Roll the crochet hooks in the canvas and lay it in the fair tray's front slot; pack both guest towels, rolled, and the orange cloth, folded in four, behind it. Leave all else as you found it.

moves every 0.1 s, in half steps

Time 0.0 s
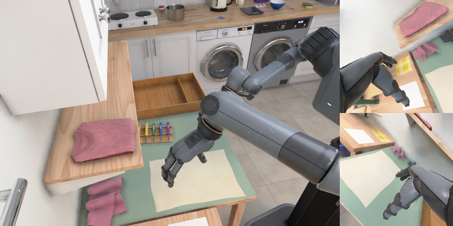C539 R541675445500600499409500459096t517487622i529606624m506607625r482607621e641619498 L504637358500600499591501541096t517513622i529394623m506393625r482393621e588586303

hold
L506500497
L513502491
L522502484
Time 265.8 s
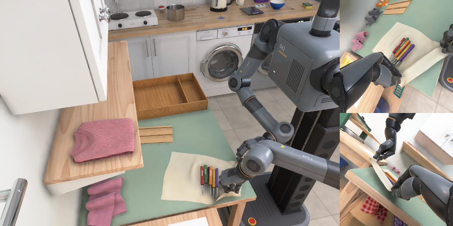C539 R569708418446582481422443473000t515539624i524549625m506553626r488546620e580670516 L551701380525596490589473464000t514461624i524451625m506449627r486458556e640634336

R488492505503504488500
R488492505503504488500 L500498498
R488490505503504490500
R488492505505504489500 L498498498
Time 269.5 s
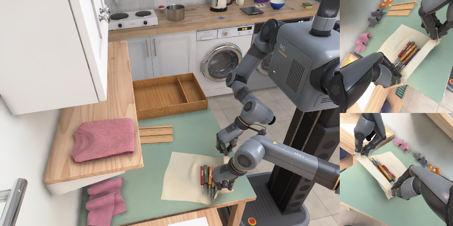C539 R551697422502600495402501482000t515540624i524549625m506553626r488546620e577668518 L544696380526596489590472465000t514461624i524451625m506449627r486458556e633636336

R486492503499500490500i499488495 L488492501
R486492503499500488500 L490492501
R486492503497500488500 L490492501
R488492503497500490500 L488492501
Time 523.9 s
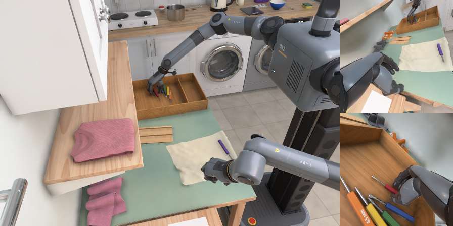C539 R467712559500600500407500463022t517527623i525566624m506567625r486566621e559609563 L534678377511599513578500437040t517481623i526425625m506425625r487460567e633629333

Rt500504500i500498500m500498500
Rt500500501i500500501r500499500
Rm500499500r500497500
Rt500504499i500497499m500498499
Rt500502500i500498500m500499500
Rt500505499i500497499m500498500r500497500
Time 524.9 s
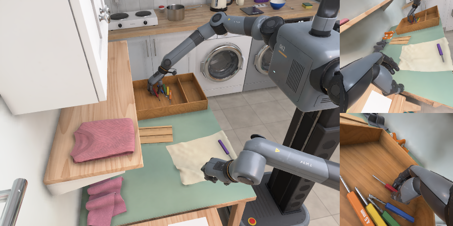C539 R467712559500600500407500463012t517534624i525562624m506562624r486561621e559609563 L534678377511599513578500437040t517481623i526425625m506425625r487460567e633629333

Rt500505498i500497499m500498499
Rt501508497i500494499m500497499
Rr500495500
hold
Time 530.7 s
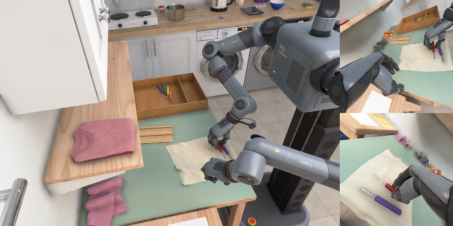C539 R547707441500600500405500469008t517535623i525560624m506559624r486557621e547635534 L534678377511599513578500437040t517481623i526425625m506425625r487460567e633629333

hold
hold
R500504500500502500500
R500508500
R500510500
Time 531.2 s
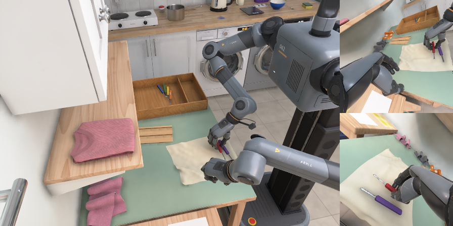C539 R547708442500600500405500470008t517535623i525560624m506559624r486557621e548636534 L534678377511599513578500437040t517481623i526425625m506425625r487460567e633629333

R500512500
R500512502
R500510502
R500510500e498500496
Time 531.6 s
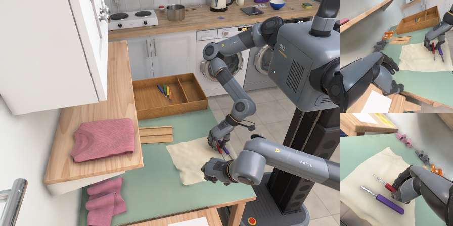C539 R547710442500600500405500470008t517535623i525560624m506559624r486557621e548637534 L534678377511599513578500437040t517481623i526425625m506425625r487460567e633629333

R500510500
R500510500
R502510500
R502506500
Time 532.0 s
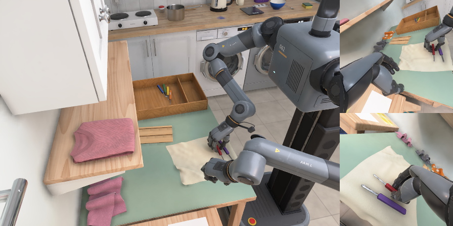C539 R547713442500600500405500470008t517535623i525560624m506559624r486557621e548637533 L534678377511599513578500437040t517481623i526425625m506425625r487460567e633629333

hold
hold
R498500498t500505498i500496499m500499500
R494500499t500502500i500499500m500499500r500499500
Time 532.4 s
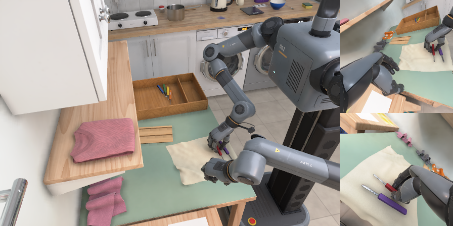C539 R547713441500600500405500470008t517535623i525560624m506560624r486557621e548637533 L534678377511599513578500437040t517481623i526425625m506425625r487460567e633629333

R494500499t500499500i500501500m500501500r500501500
R494500499t500499500i500501500m500502500r500502500
Rt500498500i500502500m500503500r500503500
Rt500498500i500503500m500503500r500503500
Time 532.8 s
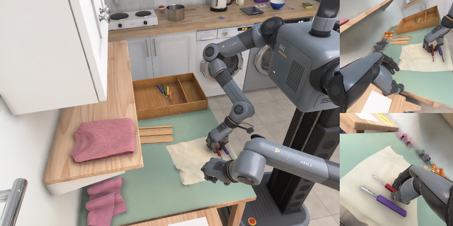C539 R546713441500600500405500470013t517533624i525562624m506562624r486560621e548637533 L534678377511599513578500437040t517481623i526425625m506425625r487460567e633629333

Rt500495500i500504500m500504500r499506500
Rr499506500
hold
Rt500498500m500501500
hold
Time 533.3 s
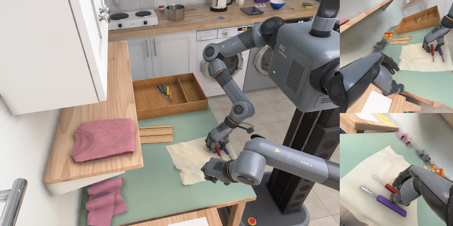C539 R546713441500600500405500470021t517528624i525566625m506565624r486566621e548637533 L534678377511599513578500437040t517481623i526425625m506425625r487460567e633629333

hold
R500490500
R500480500
R500470500
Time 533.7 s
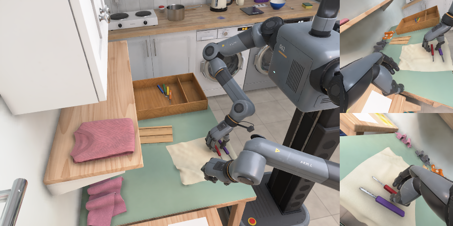C539 R546710441500600500405500470021t517528624i525566625m506566624r486566621e548637533 L534678377511599513578500437040t517481623i526425625m506425625r487460567e633629333

R500462502e493480507
R495456509e491472513
R490454517t500498500i500502500m500503500r500502500e494470523
R478462537e500462542
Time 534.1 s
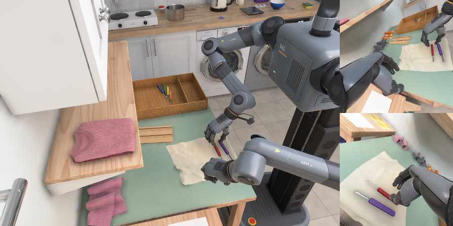C539 R544701444500600500405500470024t517527624i525567625m506567624r486567621e547631536 L534678376511599513578500437040t517481623i526425625m506425625r487460567e633629333

R466470556t500498500i500503500r500502500e508452561
R459474567t500497500i500503500m500502500r500503500e517448569
R457478569i500503500m500502500e525448570
R457480569t500497500i500503500m500503500r500503500e531446567
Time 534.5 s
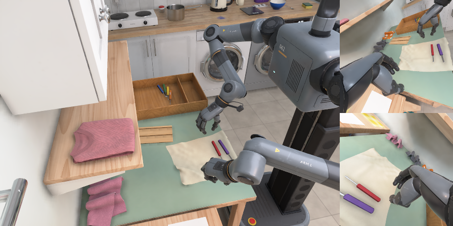C539 R535695458500600500405500470030t517524624i526570625m506570624r485570621e550620550 L534678377511599513578500437040t517481623i526425625m506425625r487460567e633629333

R457478569e534444561
R457478569t500497500i500503500m500503500r500503500
R457478569t500497500
R457480569t500496500i500503500m500503500r500503500
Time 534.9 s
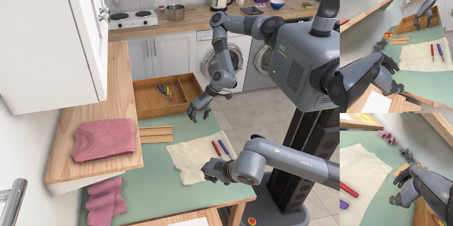C539 R526690474500600500405500470036t517521624i526573625m506573624r485573621e559608563 L534678377511599513578500437040t517481623i526425625m506425625r487460567e633629333

R457480571
R457480571t500496500i500503500m500504500r500503500
R457482571
R457488571500502500500m500502500r500502500
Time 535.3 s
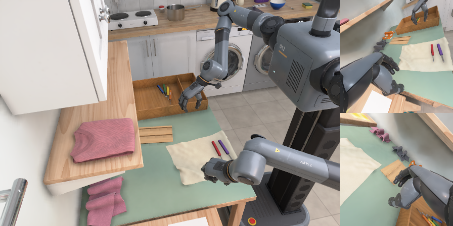C539 R516686489500600500405500470043t517517624i526576625m506577624r485576621e569599571 L534678377511599513578500437040t517481623i526425625m506425625r487460567e633629333

R457494573i500501500e534462517
R457498573500502500500
R457498571500504500500
R457500573
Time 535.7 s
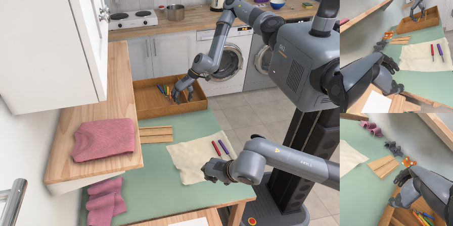C539 R507686505500600499404500472044t517516624i526577625m506577624r485577621e576592575 L534678377511599513578500437040t517481623i526425625m506425625r487460567e633629333

R457500573
R457500573500502500500
R457498573502504500500
R457498573
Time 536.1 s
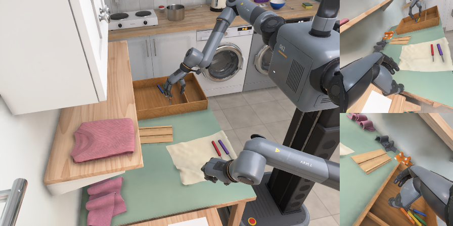C539 R498686521501600500404500473044t517516624i526577625m506577624r485577621e580590576 L534678377511599513578500437040t517481623i526425625m506425625r487460567e633629333

R459500573500502500500
R459500573500504500500
R457500573
R457500571500502502500
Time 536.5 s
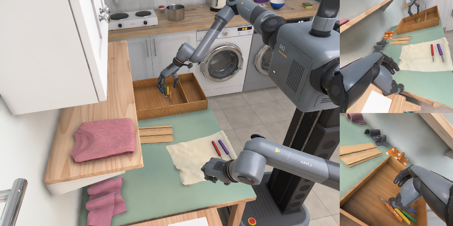C539 R488686537501600500403500475044t517516624i526577625m506577624r485577621e580589576 L534678377511599513578500437040t517481623i526425625m506425625r487460567e633629333

R459500571
R457498573500504500500e481490490
R459498573
R461504568502502500500
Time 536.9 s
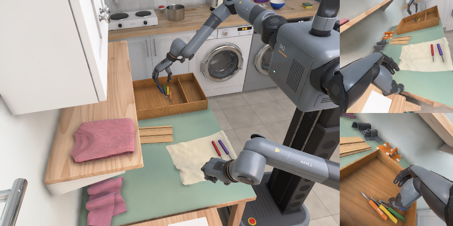C539 R479686553500600499403500477044t517516624i526577625m506577624r485577621e576587574 L534678377511599513578500437040t517481623i526425625m506425625r487460567e633629333

R465514566502502500500
R471532553
R482550542
R491560533
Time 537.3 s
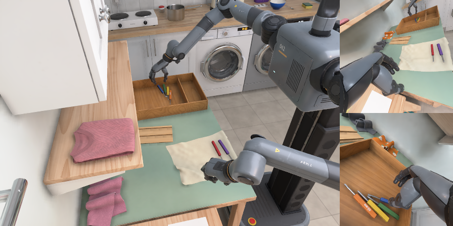C539 R474695564501600499403500478044t517516624i526577625m506577624r485577621e568591570 L534678377511599513578500437040t517481623i526425625m506425625r487460567e633629333

R495558527
R496550521
R498542516
R499532510
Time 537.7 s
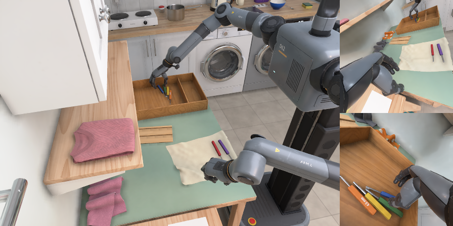C539 R473705568501600500403500478044t517516624i526577625m506577624r485577621e565600569 L534678377511599513578500437040t517481623i526425625m506425625r487460567e633629333

R499522508
R498510504
R500502502500502500500
hold
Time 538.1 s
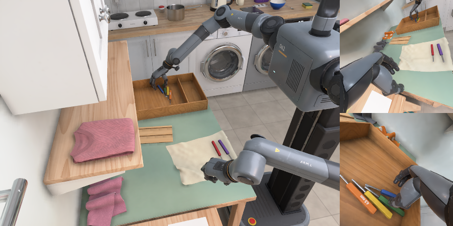C539 R473707568500600499402500478044t517516624i526577625m506577624r485577621e564603568 L534678377511599513578500437040t517481623i526425625m506425625r487460567e633629333

hold
hold
R500504500
R500506500
R502508500
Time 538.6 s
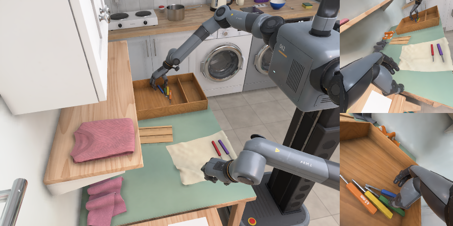C539 R473708568500600500402500478044t517516624i526577625m506577624r485577621e564603568 L534678377511599513578500437040t517481623i526425625m506425625r487460567e633629333

R500510500
R500508500
R500506500
hold
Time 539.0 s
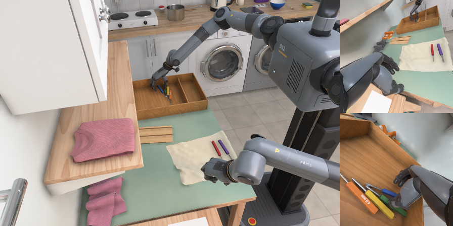C539 R473709568500600500402500478045t517516624i526577625m506577624r485577621e564604568 L534678377511599513578500437040t517481623i526425625m506425625r487460567e633629333

R500500500
hold
Rt500501500
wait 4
R502500502
R502502502
R500502500
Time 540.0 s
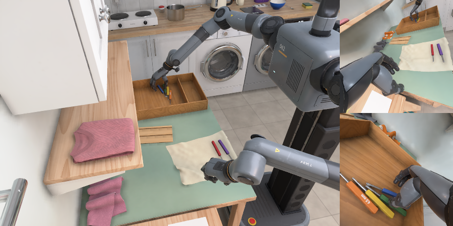C539 R473709569500600500402500479044t517517624i526577625m506577624r485577621e564604568 L534678377511599513578500437040t517481623i526425625m506425625r487460567e633629333

hold
R496502498
R492502497
R487502495
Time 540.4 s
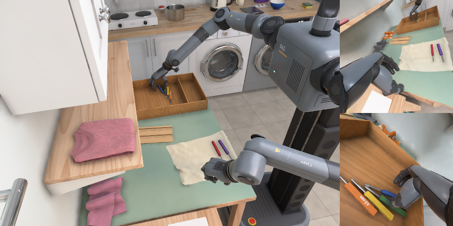C539 R472709568500600500402500479044t517517624i526577625m506577624r485577621e564605567 L534678377511599513578500437040t517481623i526425625m506425625r487460567e633629333

R485502493
R483502494
R483502494
R487502495
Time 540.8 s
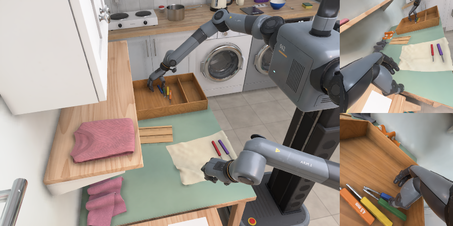C539 R469709567501600500402501478044t516517623i526577625m506577624r485577621e562607566 L534678377511599513578500437040t517481623i526425625m506425625r487460567e633629333

R491502495t501500500
R496502498
hold
hold
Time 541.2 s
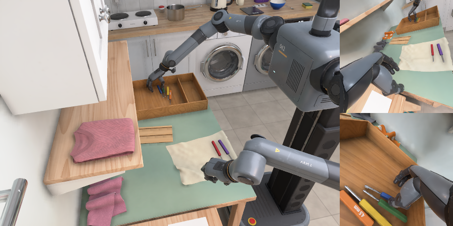C539 R468710566501600500402500478044t517517623i526577625m506577624r485577621e561608565 L534678377511599513578500437040t517481623i526425625m506425625r487460567e633629333

hold
R500498500
R500496500
R498494500
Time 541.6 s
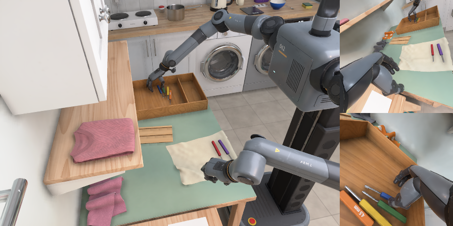C539 R468709566500600500402500478044t517516623i526577625m506577624r485577621e561607565 L534678377511599513578500437040t517481623i526425625m506425625r487460567e633629333

R500492500t499500500
R502492500
R506494501
R514496503
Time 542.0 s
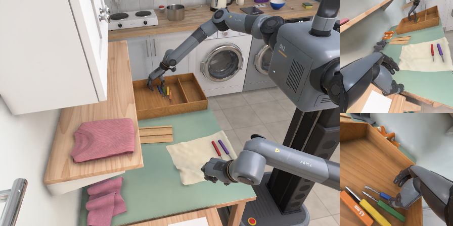C539 R469708567500600500402500478044t517517623i526577625m506577624r485577621e562606566 L534678377511599513578500437040t517481623i526425625m506425625r487460567e633629333

R519496504
R519498504
R516498502
hold
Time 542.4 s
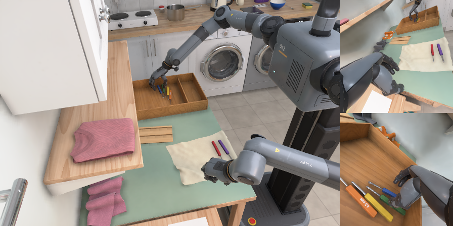C539 R472707567500600500402500478044t516517623i526577625m506577624r485577621e564603568 L534678377511599513578500437040t517481623i526425625m506425625r487460567e633629333

R502500500
hold
hold
R500502500
R498504500
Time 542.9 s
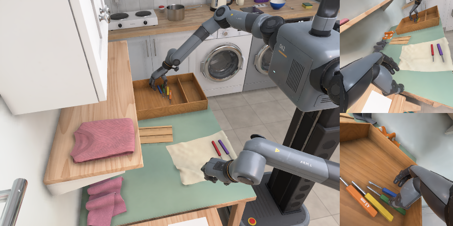C539 R472708567500600500402500478044t516517623i526577625m506577624r485577621e564603568 L534678377511599513578500437040t517481623i526425625m506425625r487460567e633629333

R496506502
R494508503
R496508502
R498506502
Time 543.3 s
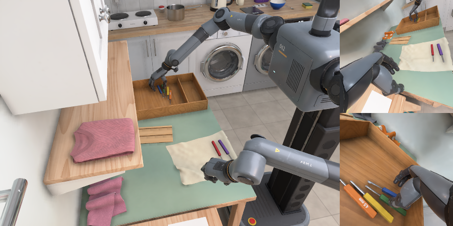C539 R471709568500600500402500478044t516517623i526577625m506577624r485577621e563605567 L534678377511599513578500437040t517481623i526425625m506425625r487460567e633629333

R498502500
hold
hold
Rt501500500
R500502500
hold
R500504500
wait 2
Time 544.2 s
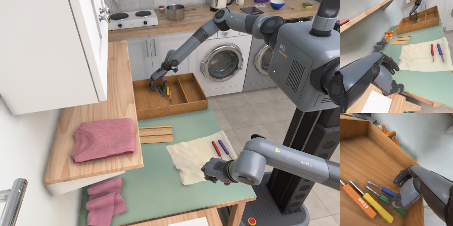C539 R471710568501600500402501478044t517516623i526577625m506577624r485577621e563606567 L534678377511599513578500437040t517481623i526425625m506425625r487460567e633629333

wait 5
R496502498
R492504497
R489504495t500501501
R489504495
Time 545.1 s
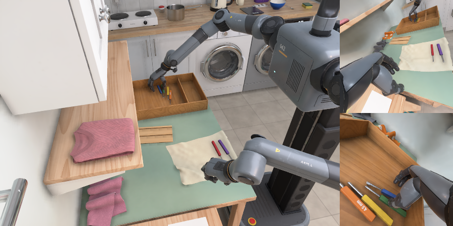C539 R470709567501600500402501479046t517514624i526577625m506577624r485577621e562607566 L534678377511599513578500437040t517481623i526425625m506425625r487460567e633629333

R487504495
R487504495t501504500
R490504497500500502500
Rt501505499
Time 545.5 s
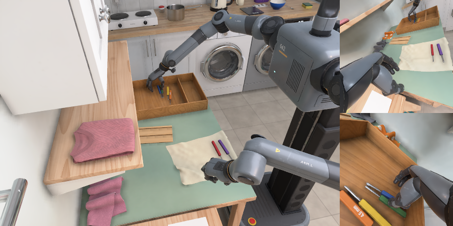C539 R467709567501600500402500478046t517515624i526577625m506577624r485577621e561608565 L534678377511599513578500437040t517481623i526425625m506425625r487460567e633629333

R498504498
hold
hold
hold
R500500500
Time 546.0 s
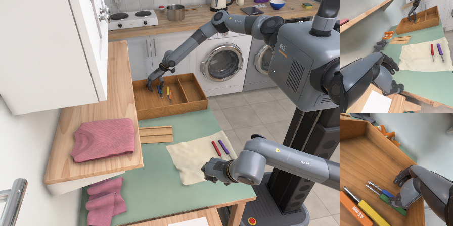C539 R467709566500600500402500478043t517517623i526577625m506577624r485577621e561608565 L534678377511599513578500437040t517481623i526425625m506425625r487460567e633629333

R500498500
R498494500
R500490500t500498500
R504492500
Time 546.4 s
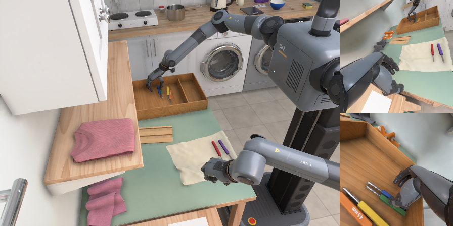C539 R467708566500600500402500478042t517518623i526577625m506577624r485577621e561607566 L534678377511599513578499437040t517481623i526425625m506425625r487460567e633629333

R506496501
R512498503
R519498504
R518498502
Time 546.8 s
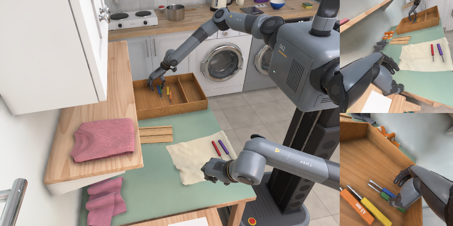C539 R470708567500600500402500478044t517517623i526577625m506577624r485577621e563605567 L534678377511599513578499437040t517481623i526425625m506425625r487460567e633629333

R514498503
R508500501
hold
hold
